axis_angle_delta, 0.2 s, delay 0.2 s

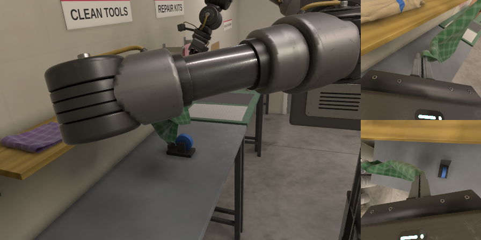R 523 -181 422, 45 28 -85, 37 -92 -12, 2. L 539 77 348, 56 -68 -48, -79 -60 -7, 2. Base. Camera 128 759 637, 38 -84 -38, -92 -38 -8

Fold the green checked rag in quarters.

right position: -0.3 0.2 -5.6; rotation: 0.32 -0.36 0.88 8.1; gripper: 0.0
left position: -0.2 1.5 2.2; rotation: 0.95 0.32 0.01 16.5; gripper: 0.0
base: 0.0 0.0 0.0
